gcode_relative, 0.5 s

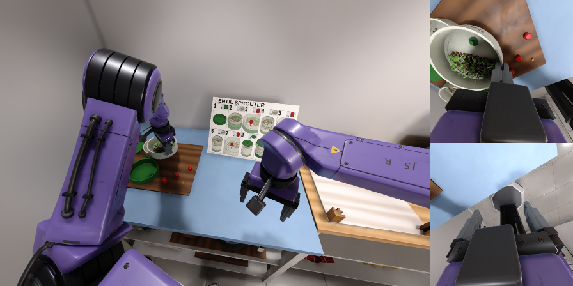R 358 23 239, 0 0 -100, 0 -100 0, 94. L 472 463 128, 1 0 -100, -40 -92 0, 4. Base. Camera 124 40 631, 66 35 -67, 47 -88 0

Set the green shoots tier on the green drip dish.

T2 G91 G1 X-29.1 Y16.4 Z-2.8 A0.1 B0.2 C19.6 S0.2
